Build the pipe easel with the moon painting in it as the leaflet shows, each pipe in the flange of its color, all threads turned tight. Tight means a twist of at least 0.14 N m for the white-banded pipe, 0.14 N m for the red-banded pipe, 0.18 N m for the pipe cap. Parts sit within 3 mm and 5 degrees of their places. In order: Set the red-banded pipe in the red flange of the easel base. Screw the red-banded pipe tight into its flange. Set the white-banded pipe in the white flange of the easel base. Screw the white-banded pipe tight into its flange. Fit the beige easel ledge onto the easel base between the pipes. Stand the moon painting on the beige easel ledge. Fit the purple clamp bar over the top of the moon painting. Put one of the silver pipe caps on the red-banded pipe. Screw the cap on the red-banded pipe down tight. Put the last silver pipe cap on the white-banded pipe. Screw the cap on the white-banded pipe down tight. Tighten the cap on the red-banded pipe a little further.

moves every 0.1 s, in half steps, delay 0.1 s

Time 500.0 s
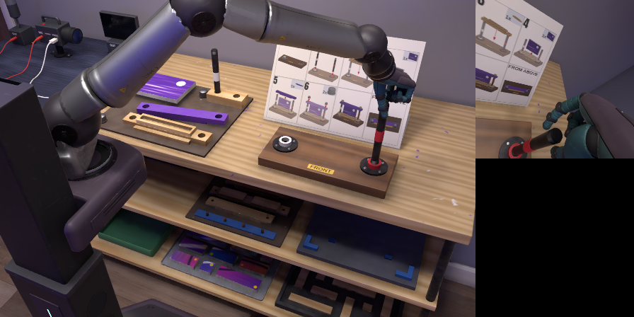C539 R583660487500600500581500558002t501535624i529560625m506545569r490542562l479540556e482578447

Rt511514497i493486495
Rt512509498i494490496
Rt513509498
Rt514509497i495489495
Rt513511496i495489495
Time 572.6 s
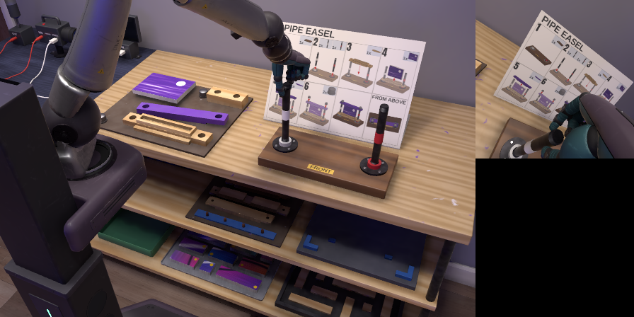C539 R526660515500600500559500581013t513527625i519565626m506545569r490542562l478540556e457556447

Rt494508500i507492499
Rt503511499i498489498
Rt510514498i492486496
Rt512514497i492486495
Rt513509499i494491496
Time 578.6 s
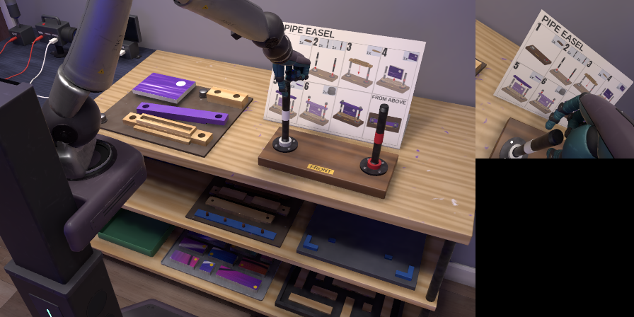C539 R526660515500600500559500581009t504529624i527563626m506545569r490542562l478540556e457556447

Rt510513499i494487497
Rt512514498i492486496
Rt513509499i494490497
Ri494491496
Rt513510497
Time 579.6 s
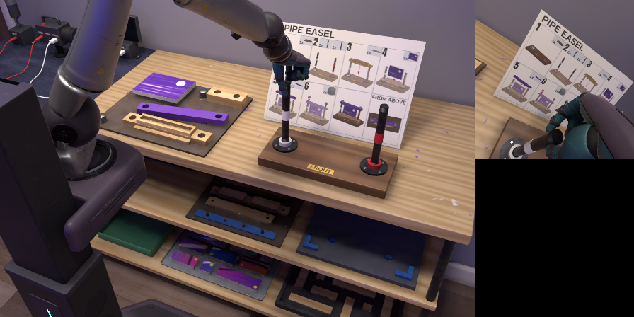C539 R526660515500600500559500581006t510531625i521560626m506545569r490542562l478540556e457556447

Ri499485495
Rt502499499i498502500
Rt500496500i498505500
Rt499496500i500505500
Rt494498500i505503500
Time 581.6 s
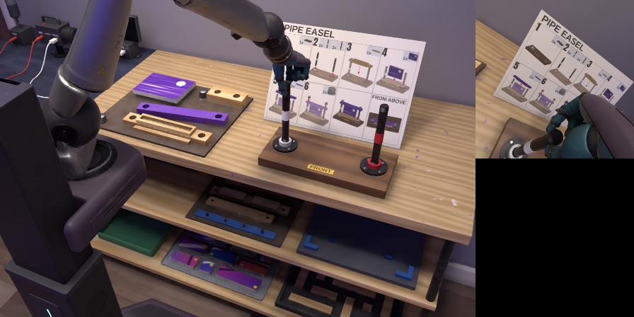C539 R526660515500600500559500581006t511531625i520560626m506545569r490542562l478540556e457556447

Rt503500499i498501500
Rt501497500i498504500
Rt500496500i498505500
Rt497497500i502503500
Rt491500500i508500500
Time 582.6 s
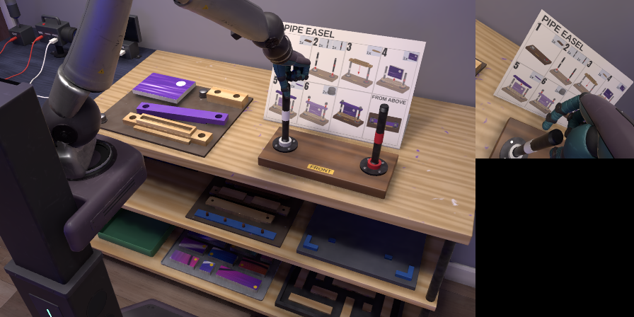C539 R526660515500600500559500581004t501533625i530559626m506545569r490542562l478540556e457556447

Rt512514498i492486495
Rt513509499i494490497
Rt513509498i494491496
R498500499t514510497
Ri495489494
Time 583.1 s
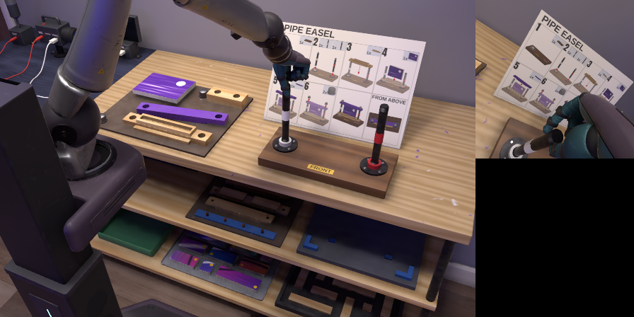C539 R526660515500600500559500581001t504534625i525556626m506545569r490542562l478540556e457556447

Rt513513496
Rt512515495i495488494
Rt512516495
hold
Ri499485495
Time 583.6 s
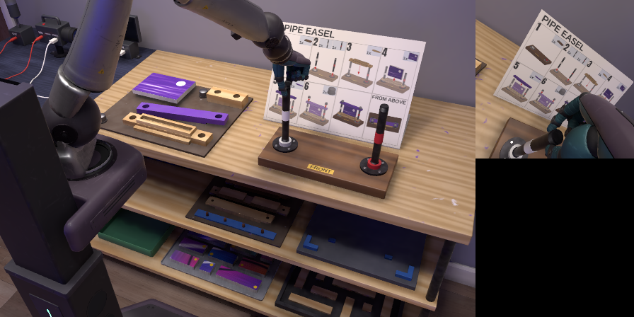C539 R526660515500600500559500581006t511531625i519561625m506545569r490542562l478540556e457556447

Rt504498499i497502500
Rt503495499i498505500
Rt500496499i501504500
Rt493498500i506502500
Rt487502500i511498500
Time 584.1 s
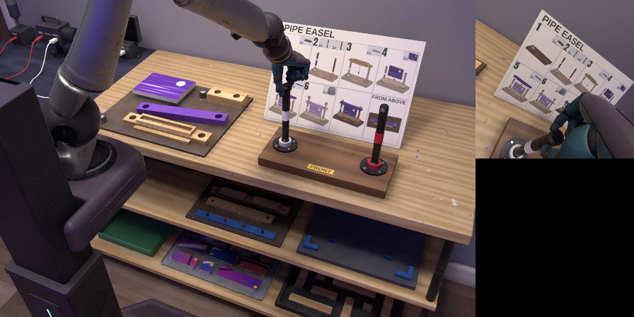C539 R526660515500600500559500581012t516527624i516565625m507545569r490542562l478540556e457556447

Rt486506500i513494500
Rt491508500i509492500
Rt500510500i502491499
Rt508513499i495487497
Rt512515498i492485495
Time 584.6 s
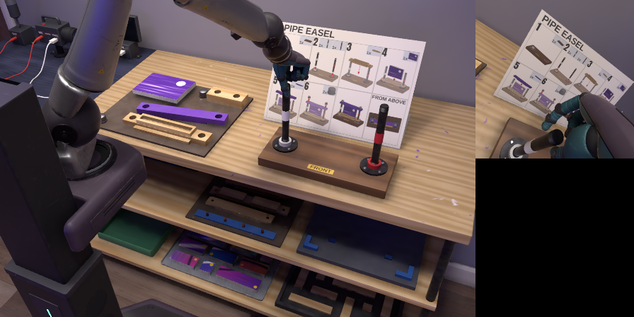C539 R526660515500600500559500581002t501534624i530558626m506545569r490542562l478540556e457556447

Rt513509499i494490497
Rt513509498
Rt513510498i494491496
Rt513511497i494490495
Rt513513496i494490494
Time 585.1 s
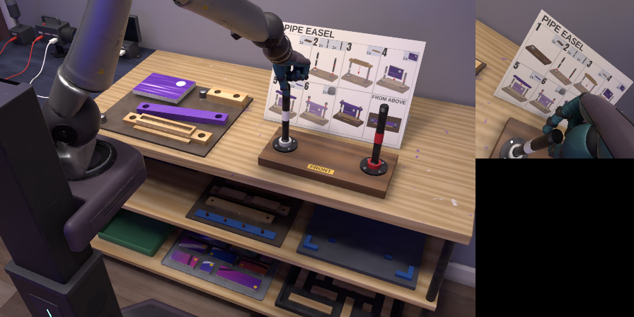C539 R526660515500600500559500581002t506534625i526556626m506545569r490542562l478540556e457556447

Rt513514495
Rt512516494i496487494
Ri497486495
Rt509517494
Rt502499500i497502500
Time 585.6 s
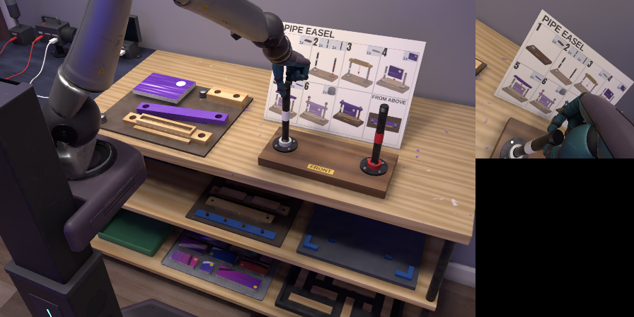C539 R526660515500600500559500581007t514531625i518560625m506545569r490542562l478540556e457556447

Rt501496500i498505500
Rt499495500
Rt495497500i503503500
R499500497t489501500i509499500
Rt486505500i514495500
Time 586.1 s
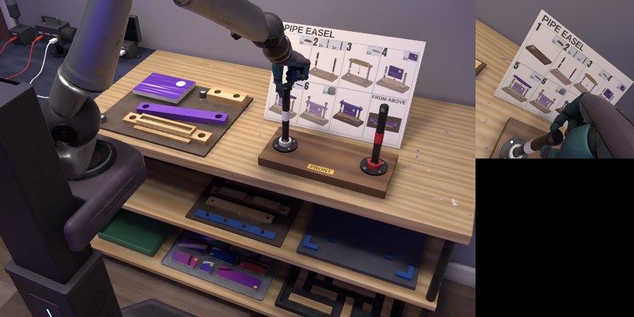C539 R526660515500600500559500581013t516527625i516565626m507545569r490542562l478540556e457556447

Rt487507500i512493500
Rt496509499i505492499
Rt505512499i496489498
Rt512515498i492486496
Rt514509499
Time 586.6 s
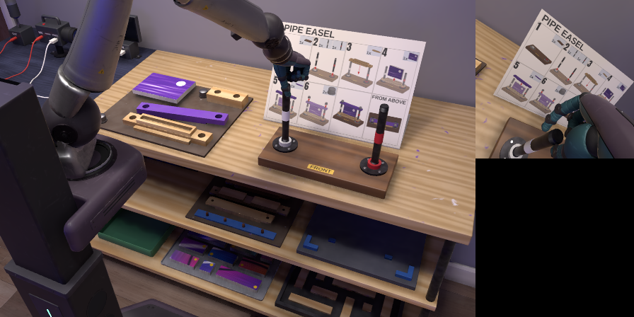C539 R526661515500600500559500581000t502536625i529556625m506545569r490542562l478540556e457556447

Ri495490496
Rt513509498
Rt513511497i495489495
Rt513512496i494489494
Rt513513495i494488494
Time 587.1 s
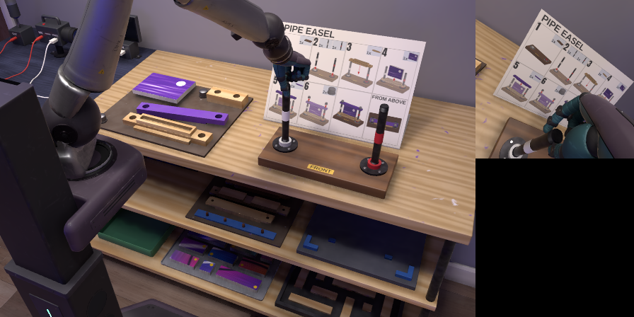C539 R526660515500600500559500581002t506534625i526557626m506545569r490542562l478540556e457556447

Rt513514495i495487494
Ri496486495
Rt510516495
Rt504500500i496501500
Rt502498499i498503499
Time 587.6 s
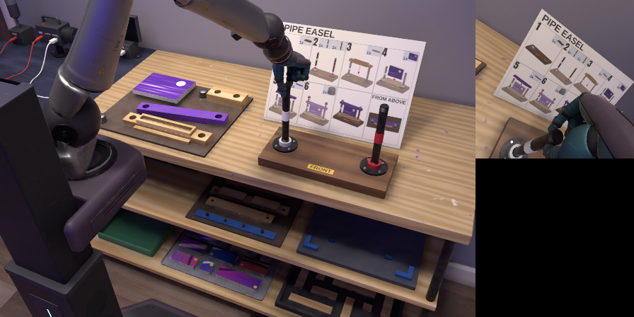C539 R526661515500600500559500581007t514531625i517561626m506545569r490542562l478540556e457556447

Rt501496499i499505499
Rt498497499i502503499
Rt492499500i507501500
Rt487503500i512497500
Rt486507500i513493500
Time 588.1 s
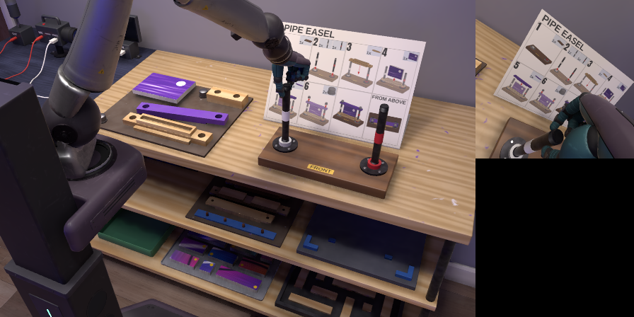C539 R526661515500600500559500581013t514527624i518566625m506545569r490542562l478540556e457556447

Rt492508500i508492500
Rt501510500i500490499
Rt509513499i493487497
Rt512514498i492485495
Rt513509499i494490497
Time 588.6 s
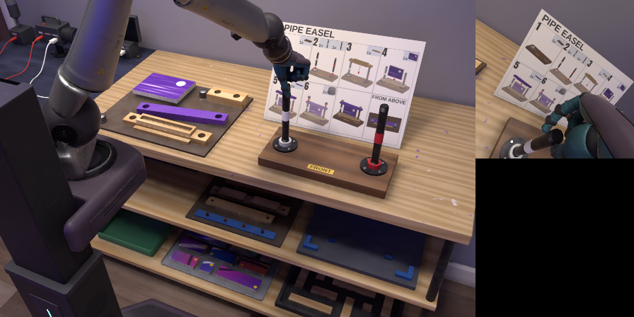C539 R526661514500600500559500581000t502536625i528555625m506545569r490542562l478540556e457556447

Rt514509498i495491496
hold
Rt513511497i495490495
Rt513512496i495489495
Rt512514495i494488494
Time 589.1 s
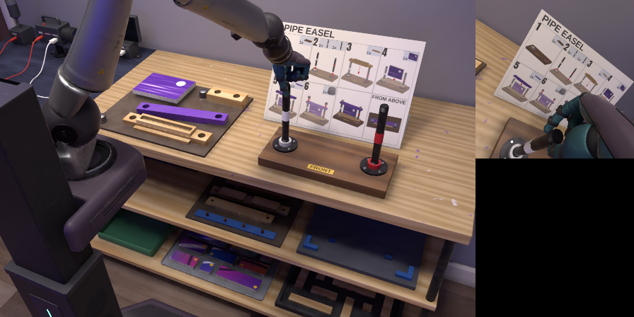C539 R526660515500600500559500581002t507534625i525557626m506545569r490542562l478540556e457556447

Rt512515494
Ri497486494
Rt509517494i499485495
Rt502499500i498502500
Rt500496500i498505500
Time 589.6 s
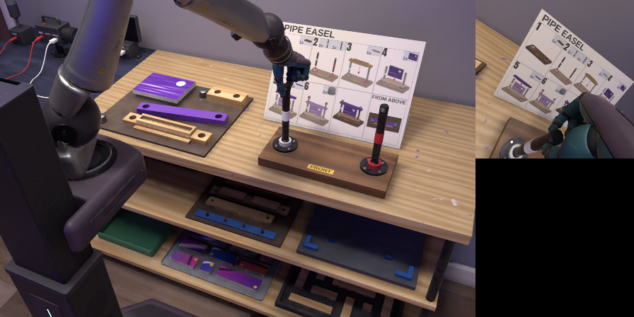C539 R526661515500600500559500581007t516531625i517561625m506545569r490542562l478540556e457556447

Rt498495500i500505500
Rt494497500i505502500
Rt489501500i511498500
Rt486506500i514494500
Rt489508500i510492500
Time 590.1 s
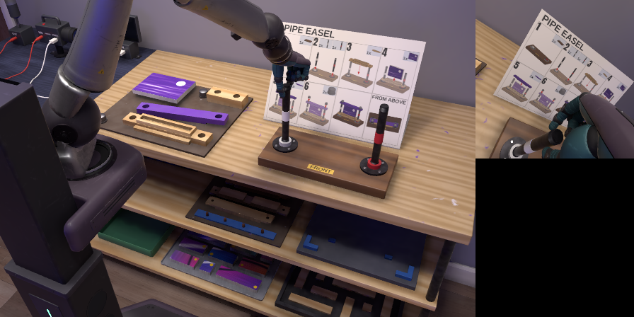C539 R526661515500600500559500581013t511527625i521565626m506545569r490542562l478540556e457556447

Rt497510499i503491499
Rt506513499i495488497
Rt512514497i492486495
Rt514509499i494490497
hold
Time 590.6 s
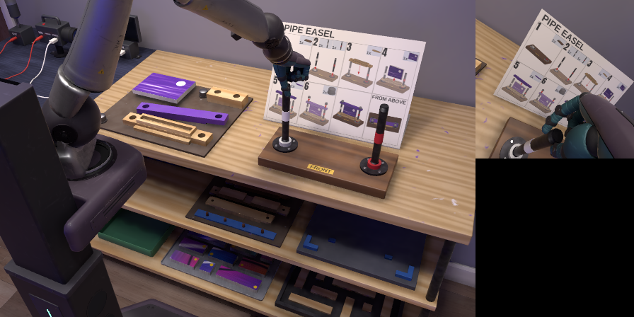C539 R526661514500600500559500581000t503536625i528555625m506545569r490542562l478540556e457556447

Rt513509498i494490496
R498500499t512510497i494490495
Rt512512496i494489494
Rt512514495i495488494
Rt512515495
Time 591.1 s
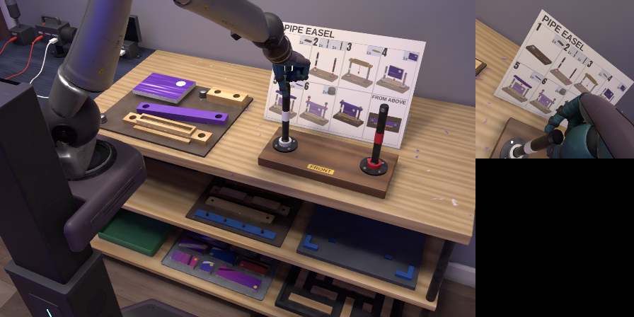C539 R526661515500600500559500581004t508532625i523558626m506545569r490542562l478540556e457556447

Ri496487495
Rt510517494
Rt503500499i497501500
Rt500497499i499504500
Rt499496500i500505500
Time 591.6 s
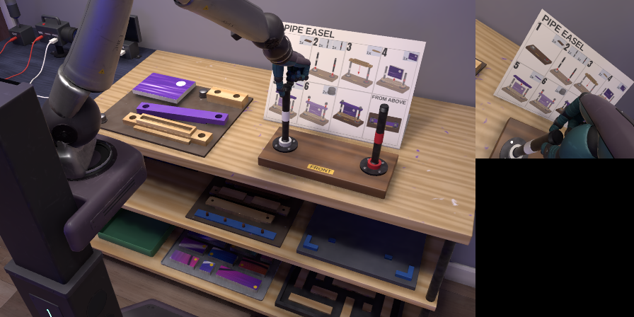C539 R526661515500600500559500581008t518531625i515561626m507545569r490542562l478540556e457556447

Rt496497500i503503500
Rt491500500i509500500
Rt486504500i513496500
Rt486507500i512493500
Rt493508500i506492499
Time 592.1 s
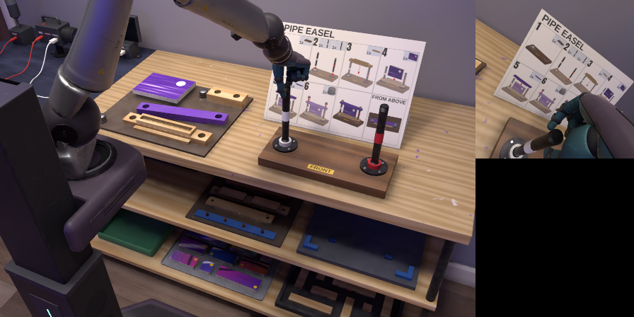C539 R526661515500600500559500581012t508528625i524564626m506545569r490542562l478540556e457556447

Rt503511499i498490498
Rt511514498i493486496
Rt512514497i492486495
Rt513508499i494491497
Rt514509499i495491496
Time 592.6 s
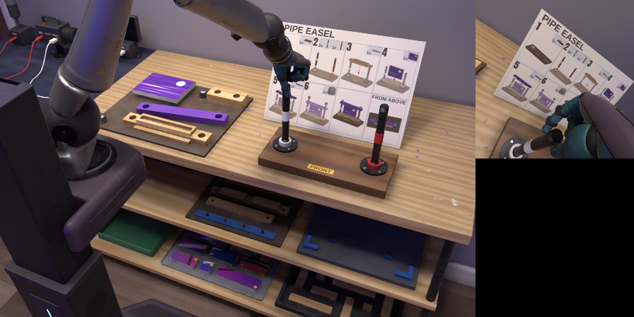C539 R526661515500600500559500581000t503537624i527555625m506545569r490542562l478540556e457556447

Rt514510498i495490496
Rt513512496i495489495
Rt513513495
Rt513514495i495488494
Rt512516495i496487494
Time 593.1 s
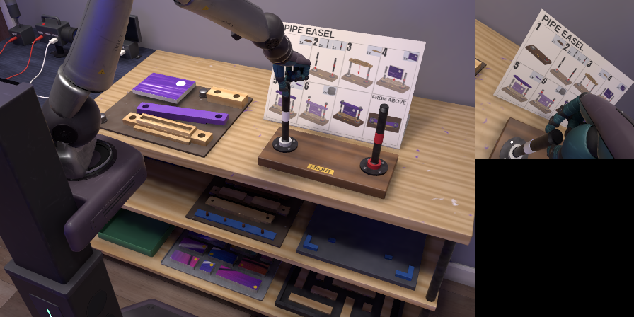C539 R526661515500600500559500581005t508532625i522559626m506545569r490542562l478540556e457556447

hold
Rt509517494i500485495
Rt503498499i499502500
Rt501496499i498505500
Rt498496500i500505500
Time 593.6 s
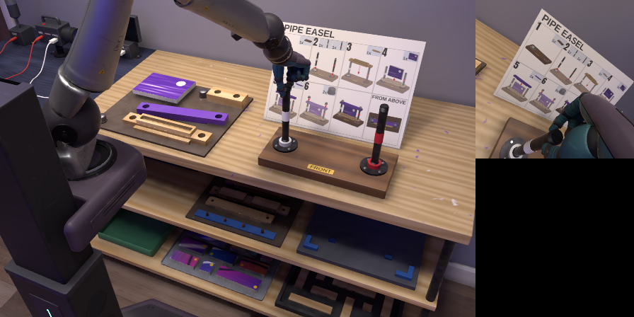C539 R526661515500600500559500581008t516530625i516562626m506545569r490542562l478540556e457556447

Rt493498500i506502500
Rt488502500i512498500
Rt486507500i513494500
Rt491508500i509492500
Rt499510500i501491499
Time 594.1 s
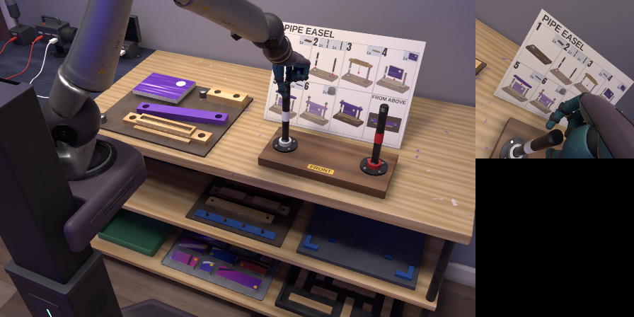C539 R526661515500600500559500581010t505529624i526563626m506545569r490542562l478540556e457556447

Rt508513499i495487497
Rt512514498i492485495
R498500499t513509499i494490497
Rt513509498i495491496
Ri495490495
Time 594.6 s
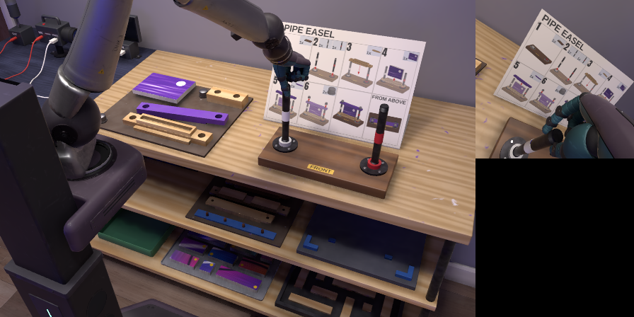C539 R526661515500600500559500581000t504536625i527555626m506545569r490542562l478540556e457556447

Rt513512497i495490495
Rt513513496i494489495
Rt513514495i494489495
Rt513515495
Rt512516494i497486494
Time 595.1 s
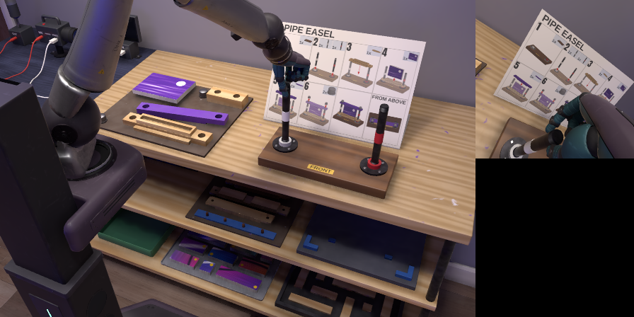C539 R526661515500600500559500581005t509532625i521559626m506545569r490542562l478540556e457556447

hold
Rt503500500i497501500
Rt501496500i499504500
Ri499505500
Rt496497499i504503499
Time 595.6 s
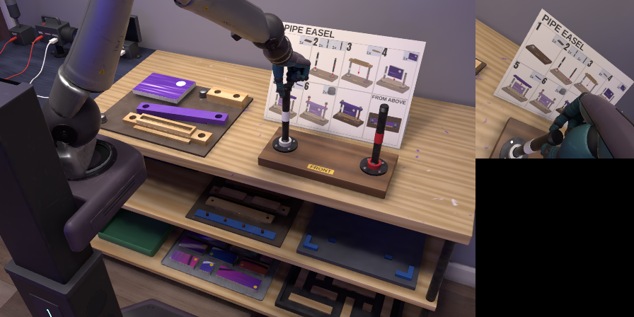C539 R526661515500600500559500581010t516529625i515563626m507545569r490542562l478540556e457556447

Rt489501500i509500500
Rt485505500i513495500
Rt487507500i512493500
Rt496509499i505492499
Rt505512499i497489498
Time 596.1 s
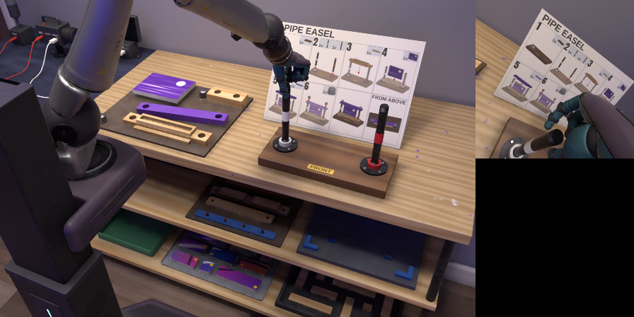C539 R526661515500600500559500581008t502530625i528562626m506545569r490542562l478540556e457556447

Rt511514498i492486496
Rt514510499
hold
Rt513510498i495491496
Rt513511497i495490495
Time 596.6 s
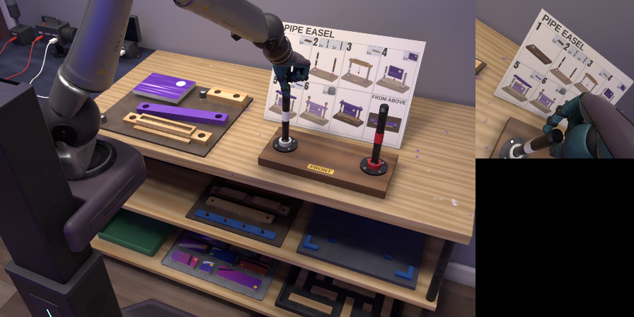C539 R526661515500600500559500581001t504535625i526556625m506545569r490542562l478540556e457556447

Rt513512496i494489495
Rt513513495
Rt513515495i495487495
hold
hold
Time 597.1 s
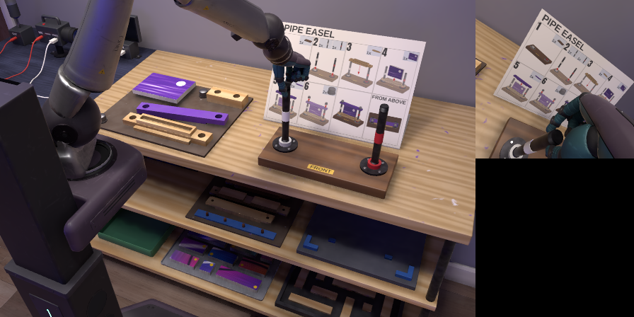C539 R526661515500600500559500581006t510531625i520559626m506545569r490542562l478540556e457556447

Rt504501499i497501499
Rt503498499i497504499
Rt503496499i498505499
Rt499497500i501503500
Rt492499500i507501500
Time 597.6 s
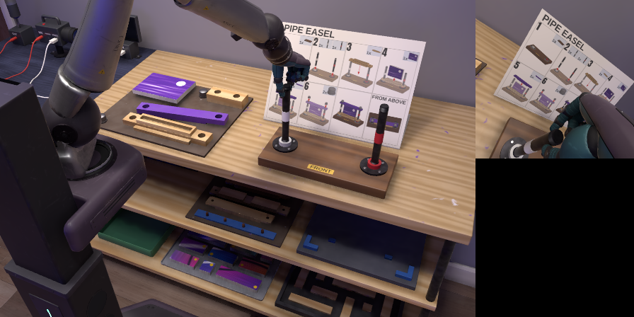C539 R526661515500600500559500581011t516528624i515564625m507545569r490542562l478540556e457556447

Rt487503500i513497500
Rt486507500i513494500
Rt492508500i508492500
Rt501511500i499490499
Rt510514498i494486496
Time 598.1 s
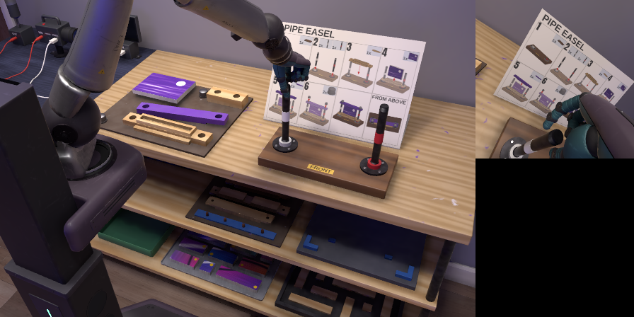C539 R526661515500600500559500581006t501532625i530560625m506545569r490542562l478540556e457556447

Rt512514497i492486495
Rt513509499i494490497
Rt513509498
Rt513510498i495490496
Rt513512497i495489495
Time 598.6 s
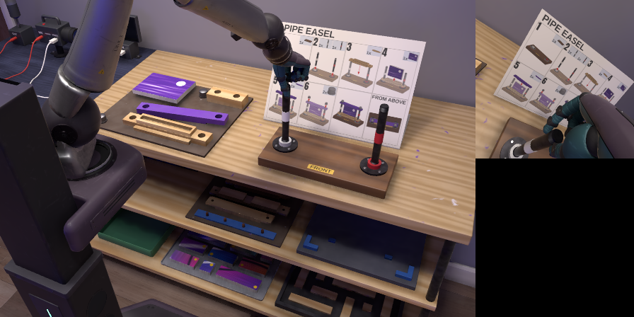C539 R526661515500600500559500581001t505534625i526556626m506545569r490542562l478540556e457556447

Rt513513495i495489494
Rt513515495i495488494
Rt512516494
Ri497486495
Rt509517494
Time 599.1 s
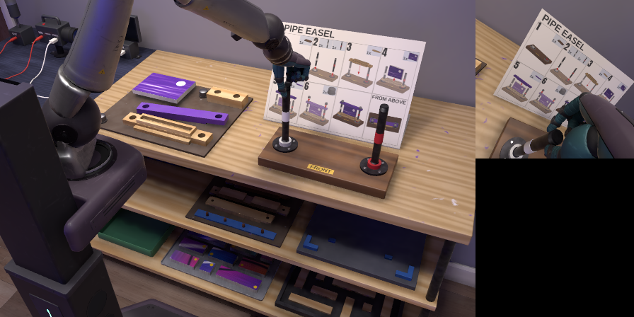C539 R526661515500600500559500581007t512531625i519560626m506545569r490542562l478540556e457556447

Rt503499500i497502500
Rt501496500i498505500
Ri500505500
Rt495498500i505503500
R499500497t489502500i511499500
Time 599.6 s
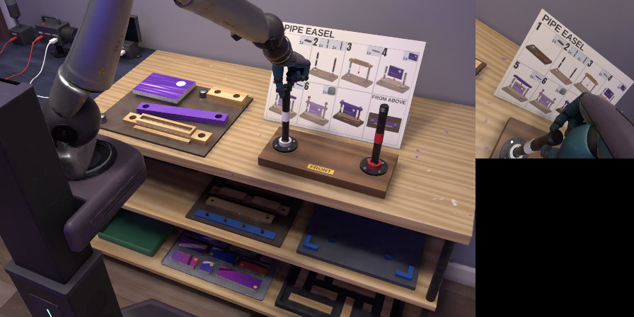C539 R526661515500600500559500581012t516528625i515565626m507545569r490542562l478540556e457556447

Rt485506500i513494500
Rt489508499i510492499
Rt497509499i503491499
Rt507512498i496488497
Rt512514498i492486496
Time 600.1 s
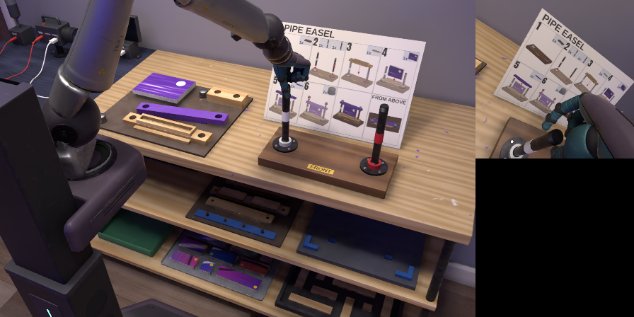C539 R526661515500600500559500581002t501534624i530558625m506545569r490542562l478540556e457556447

Rt514509499i494490496
hold
Rt513510498i495490496
Rt513511497i494490495
Rt513512496i494489495
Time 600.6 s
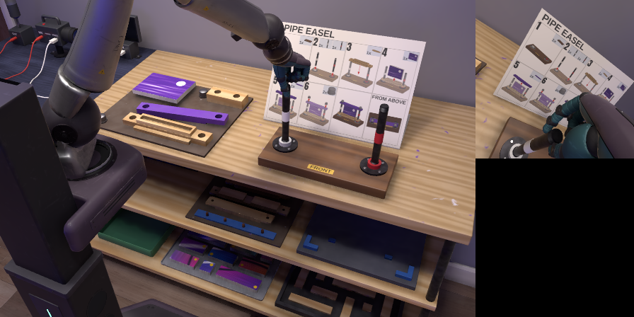C539 R526661514500600500559500581001t506534625i527556625m506545569r490542562l478540556e457556447

Rt513513495i494488494
Rt512515495
Ri496486495
Rt509517495
Rt503500499i497501500
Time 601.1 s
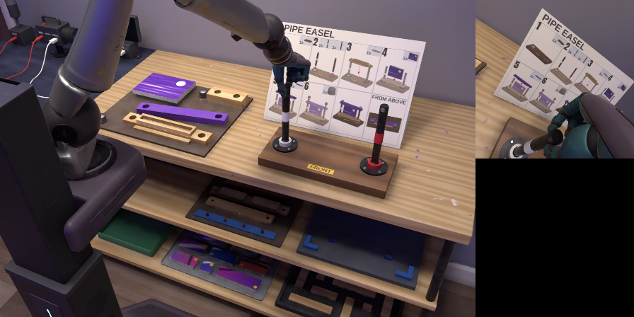C539 R526661515500600500559500581007t513531625i518561626m506545569r490542562l478540556e457556447

R496498499t502497499i499503499
Rt501496499i499505499
Rt498497500i503503500
Rt491500500i508500500
Rt486504500i513496500
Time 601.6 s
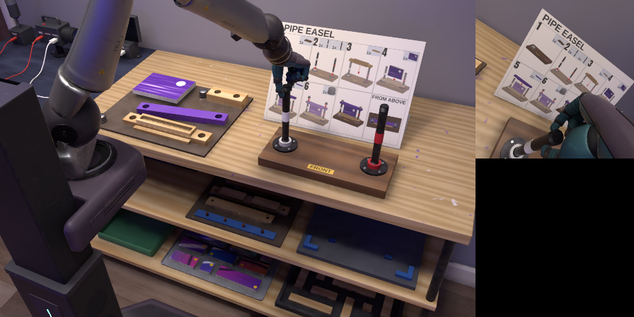C539 R526661515500600500559500581013t516527624i516566625m507545569r490542562l478540556e457556447

Rt486507500i512493500
Rt493508500i506492500
Rt503511499i498489498
Rt511514498i493486496
Rt512514497i493486495
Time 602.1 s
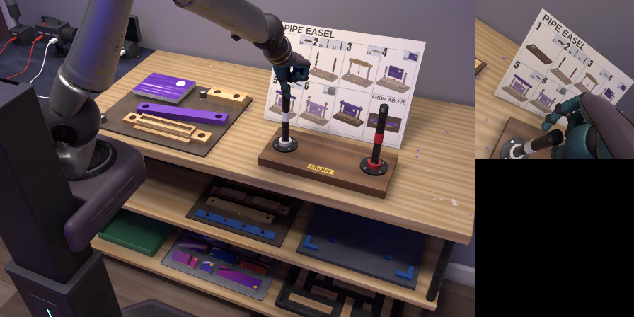C539 R526661515500600500559500581001t501535624i529557625m506545569r490542562l478540556e457556447

Rt513509499i494491497
hold
Rt513510498i494490496
Rt513511497i495489495
Rt513513495i495489494
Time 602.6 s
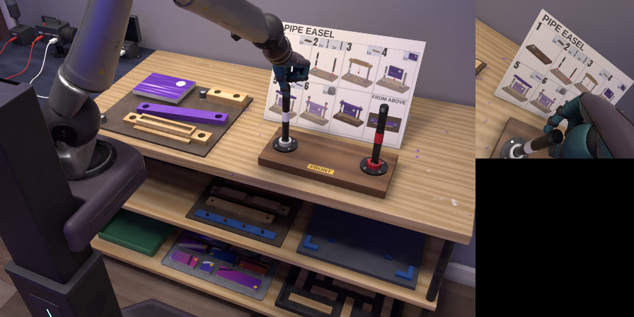C539 R526661515500600500559500581002t505534625i525557626m506545569r490542562l478540556e457556447

Rt513514495i495488494
Rt512516494
hold
Ri500485495
Rt502498500i498502500
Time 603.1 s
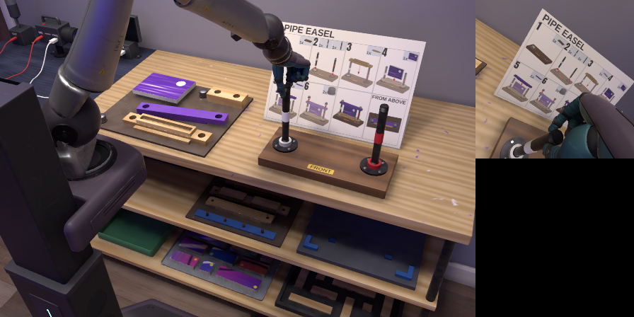C539 R526661515500600500559500581007t515531625i517561625m506545569r490542562l478540556e457556447

Rt501495500i498505500
Rt498495500i500505500
R499500497t493498500i506502500
Rt487503500i511498500
Rt486507500i514494500
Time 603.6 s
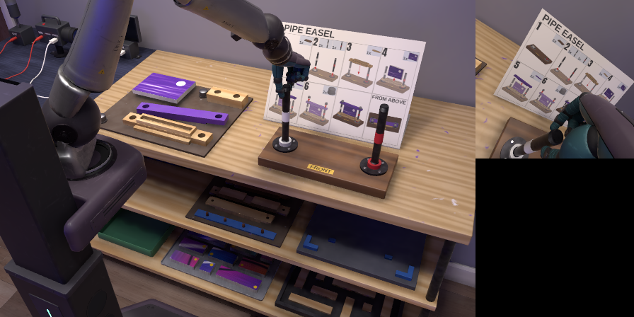C539 R526661515500600500559500581014t514527625i517566626m507545569r490542562l478540556e457556447

Rt490508500i509492500
Rt500510499i502491498
Rt508513498i494487496
Rt512514497i492485495
Rt513509499i494490497
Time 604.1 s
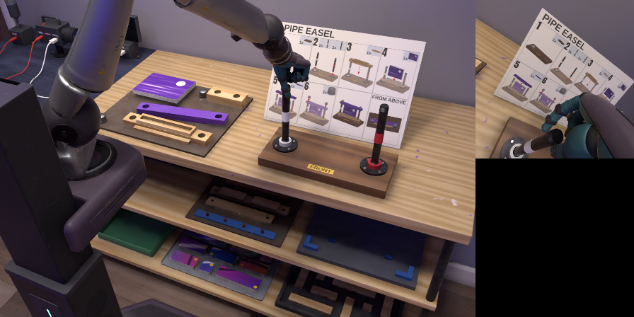C539 R526661514500600500559500581000t502536625i528556624m506545569r490542562l478540556e457556447

hold
R498498499t514509498i495490496
Rt513511497i494490495
Rt514512496
Rt513514495i494488494
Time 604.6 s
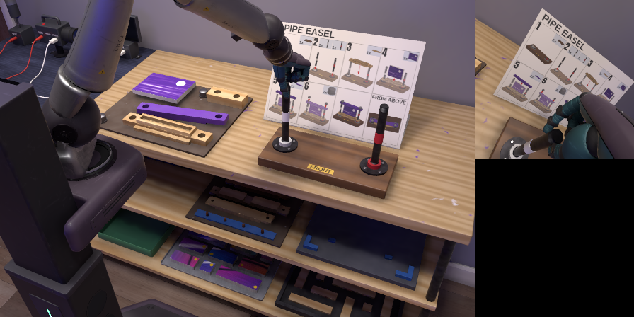C539 R526661515500600500559500581003t506533625i525557626m506545569r490542562l478540556e457556447

Rt513515495
Rt511516494
Ri500485495
Rt502500499i498501500
Rt501496500i498504500
